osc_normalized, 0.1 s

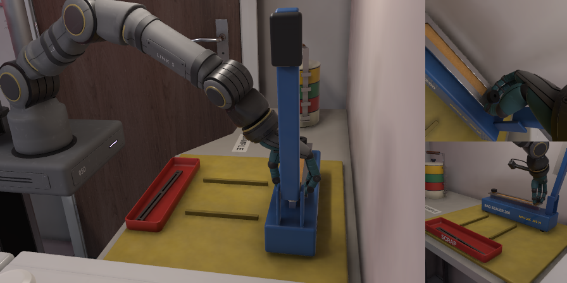R 656 -136 111, -2 0 -100, 100 7 -2, 29, tips 13 19 104, 18 62 105, 2 60 105. Base. Camera 716 -824 491, -26 89 -39, 97 25 -7

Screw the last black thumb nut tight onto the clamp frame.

[0.002, 0.002, 0.002, 0.000, -0.006, 0.059, 0.41, 0.000, 0.000, 0.000, 0.000, 0.000, 0.000, 0.000, 0.000, 0.000, 0.000, 0.000, 0.000]
